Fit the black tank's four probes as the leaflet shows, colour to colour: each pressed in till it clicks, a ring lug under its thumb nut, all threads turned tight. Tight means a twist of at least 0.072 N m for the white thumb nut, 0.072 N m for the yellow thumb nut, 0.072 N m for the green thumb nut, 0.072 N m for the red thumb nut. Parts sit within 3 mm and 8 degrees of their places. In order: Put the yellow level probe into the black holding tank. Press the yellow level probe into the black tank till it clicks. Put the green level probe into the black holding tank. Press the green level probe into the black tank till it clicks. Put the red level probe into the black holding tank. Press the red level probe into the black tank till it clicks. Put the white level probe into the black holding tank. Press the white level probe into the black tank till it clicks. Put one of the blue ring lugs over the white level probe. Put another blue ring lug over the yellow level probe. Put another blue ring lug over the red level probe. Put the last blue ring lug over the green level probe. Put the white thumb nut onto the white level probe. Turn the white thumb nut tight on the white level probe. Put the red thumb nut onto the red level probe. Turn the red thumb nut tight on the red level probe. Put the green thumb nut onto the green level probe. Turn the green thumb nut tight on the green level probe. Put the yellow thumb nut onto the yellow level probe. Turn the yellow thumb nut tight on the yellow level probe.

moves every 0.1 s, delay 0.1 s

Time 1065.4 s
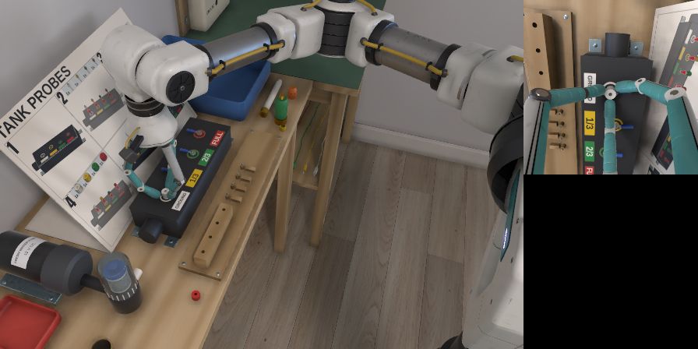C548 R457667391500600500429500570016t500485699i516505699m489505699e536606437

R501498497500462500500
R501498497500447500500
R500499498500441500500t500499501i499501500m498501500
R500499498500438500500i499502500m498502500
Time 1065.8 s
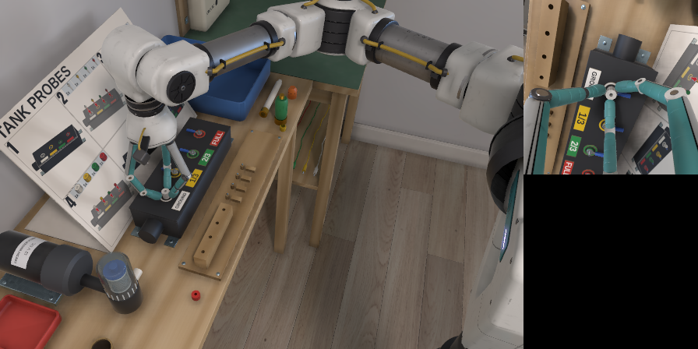C548 R457667391500600500407500536016t500486699i516505699m488505699e536605437

R500499498500441500500e500497500
R500499498500457500500
R501499499i500501500
Rt500499500m499501501
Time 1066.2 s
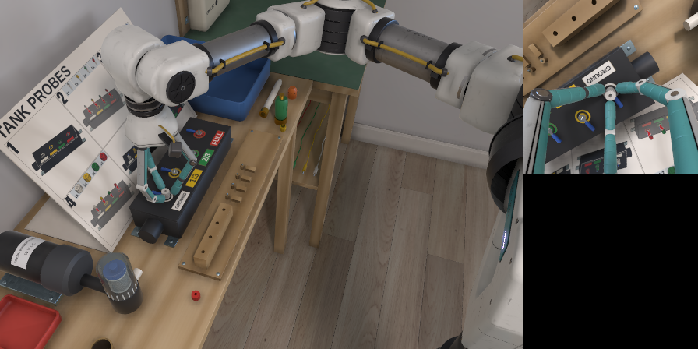C548 R457667390500600500403500477018t500484699i515507699m486507699e536604437

Ri500501500
hold
hold
Rt500505500i495498500m505498500
hold
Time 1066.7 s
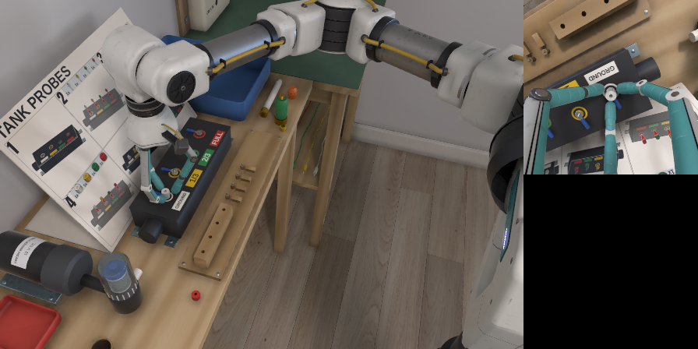C548 R457667391500600500404500474018t500484700i514507699m486508700e536604437

Rt500505500m505497500
Rt500505500i495498500m501499500
Rt500506498i493496497m508495497
Rt500511495i485491493m516491493
Rt500514494i482489491m520489491
Rt500511496i486492494m516492493
R500499499500505500500m515493494
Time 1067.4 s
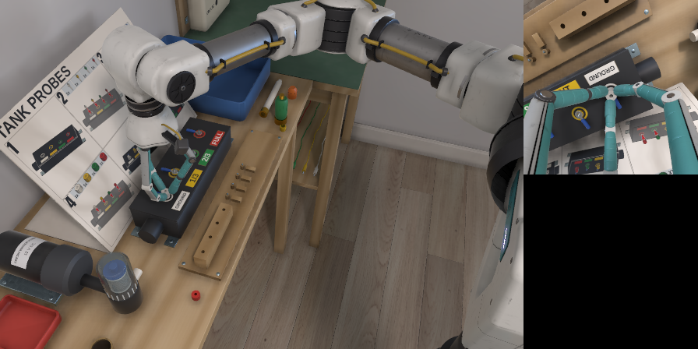C548 R457668391500600500404500474009t500490699i510505699m490505699e536604437

R499499499500514500500t500510496
R499499499500523500500i485492494
R499498499501528500500
R499498499501530500500t500512496i483493493m514492494
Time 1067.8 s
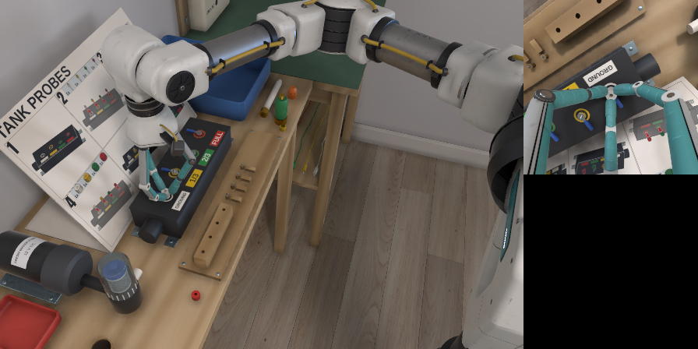C548 R457668391500600500401500489009t500489699i511504699m491506699e536605437

R500498499500531500500t500514495i481493492m515490493
R500499500500531501500t500515494i478493491m517488492
R500499500500531501500t500516494i477494491m517486491
R500498500500531500500i476496491e501499501
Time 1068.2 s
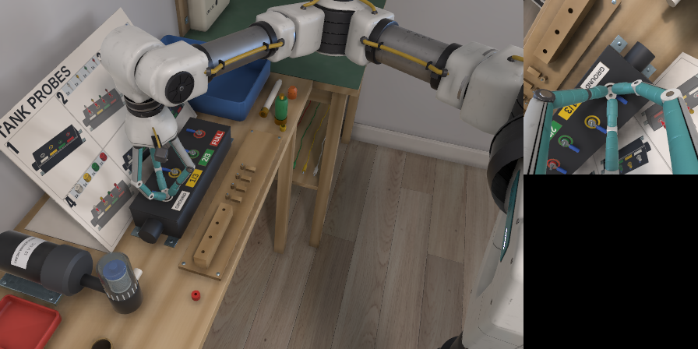C548 R457668391500600500403500523009t500489698i511501699m493507699e536606437

R500498499500532500500m515484492
R500498499500532500500i475499491m513483492
R500498499500532500500i474500491m512481492
R500498500500526500500i474502491m511480492
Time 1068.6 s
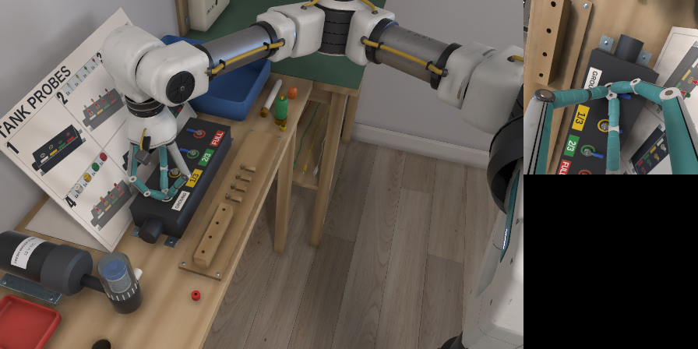C548 R457668391500600500417500555009t500490698i512499698m495509698e536606437

R500498500501517500500i473503491m511478492
Rt501515495i473505492m510476492
Rt501515495i474506492m509474492
hold
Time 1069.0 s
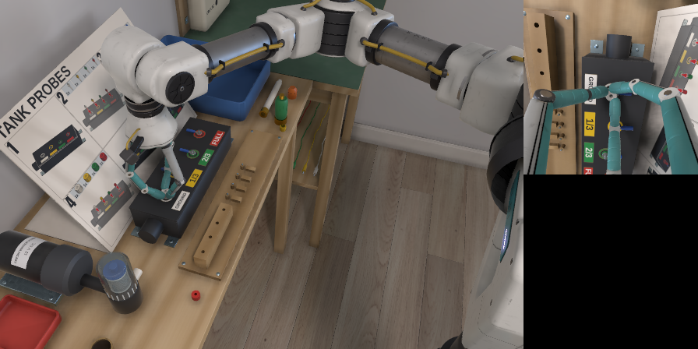C548 R457668390500600500428500570008t500490698i509498698m494510699e536606436

Rt501515494i476507492m511474490
Rt501512496i486499495m512486493
Rt500504499i494502499m503493498
Rt500499500i500501500m499500500
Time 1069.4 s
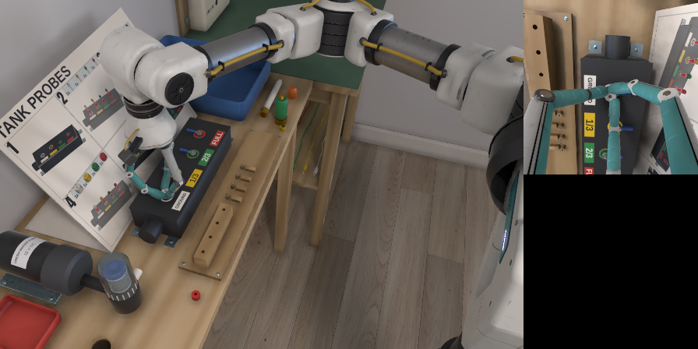C548 R457668390500600500429500570009t500489699i510497698m495510699e536606437

Rt500499500i500502500
R501499501500500500500t500499499i500502499m497501500
Rt500499499i500503499m497501500
Rt500498499i500503499m496501500
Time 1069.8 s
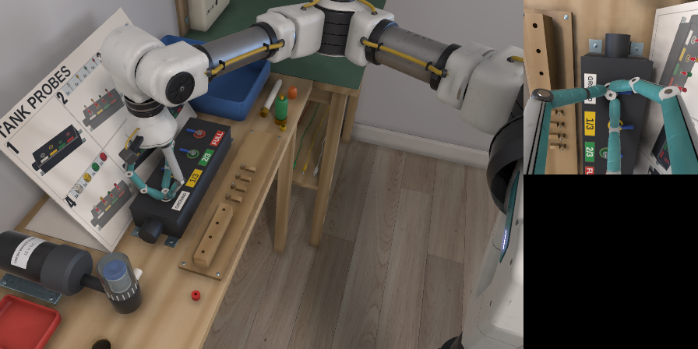C548 R457668391500600500429500570014t500487698i513498698m492511699e536606437

Rt500498500i500503500m498501500
R500498499500497500500i499503500
R501498498500481500500i498502500
R501498497500462500500t500502500
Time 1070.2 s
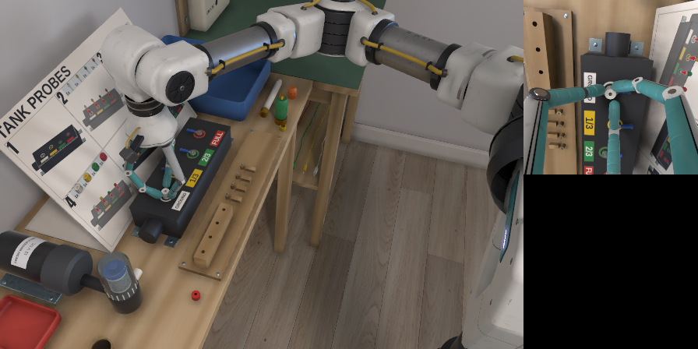C548 R457668391500600500425500567017t500485698i514501698m490512699e536606437

R501498497500447500500e500497500
R501498497500440500500i498499499
R500498498500438500500
R500499498500441500500i498498499
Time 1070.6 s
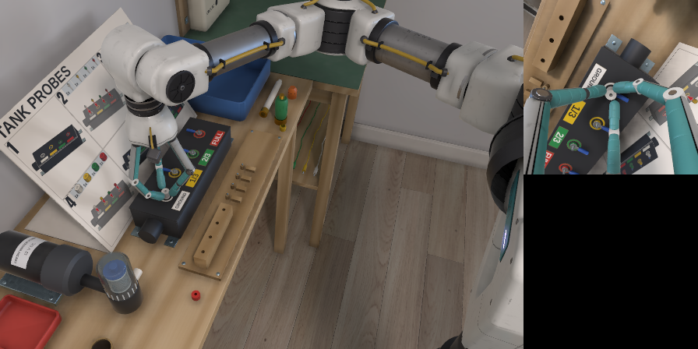C548 R457667391500600500401500511015t500487698i513502698m490512699e536605437

R500500499500457500500i500498500
hold
hold
hold
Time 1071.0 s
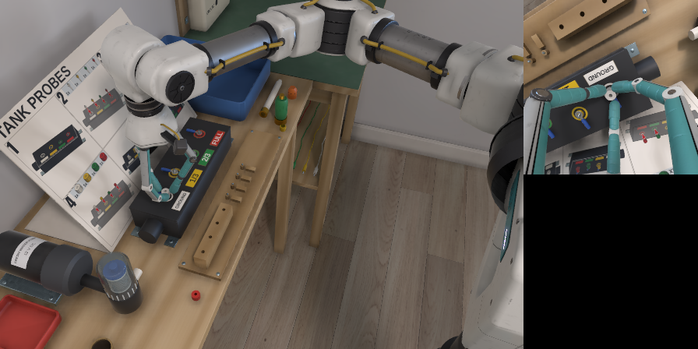C548 R457667391500600500404500474015t500487698i513500698m490512699e536605437

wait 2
Rt500502501i495505501m501493500
hold
Rt500502501i500506501
Rt500501499i496499499m502497499
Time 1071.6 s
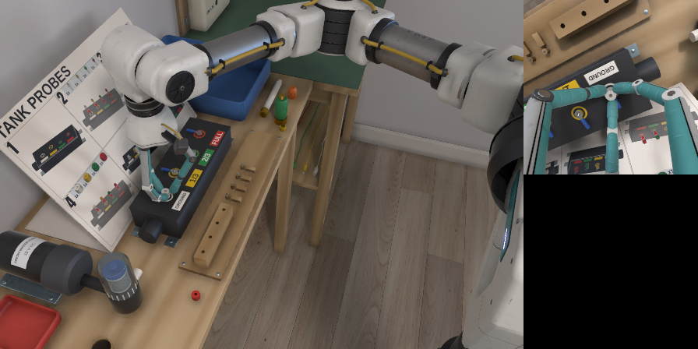C548 R457667391500600500404500473012t500487699i511505699m490508700e536605437

Rt500507497i490493496m510494496
Rt500508497i488494496m511494496
R500499499500505500500t500510497i487494495m513493495
R500499499501514500500i487494495m513492495e500498500
R500499499501523500500i487493495m512491495
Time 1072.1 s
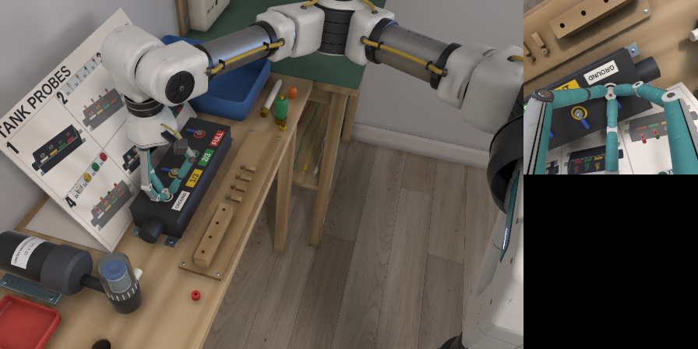C548 R457668391500600500403500476010t500489699i510505699m492508699e536605437

R500499499500528500500m511491495
R500499500500530501500i486494495m510491495
R500499500500531501500
R500499500500531500500t500511496i484496494m510490494
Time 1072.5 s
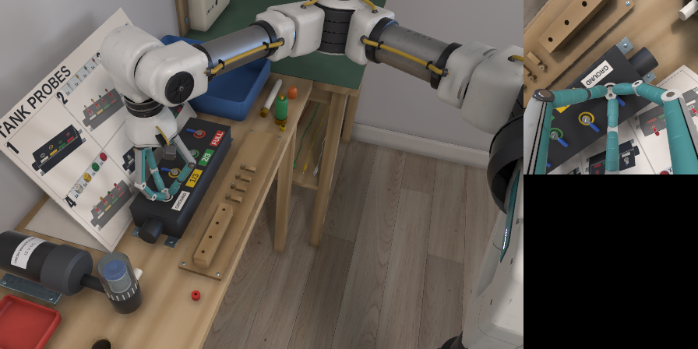C548 R457668391500600500400500506010t500488699i511503699m493508699e536605437

R500499500500531500500t500512495i482496493m512489494
R501499499500531500500t500514494i479496492m513487493e500500500
R501498499500531500500t500515495i477497492m513485493
R501498499500532500500t500514495i477498492m512484493
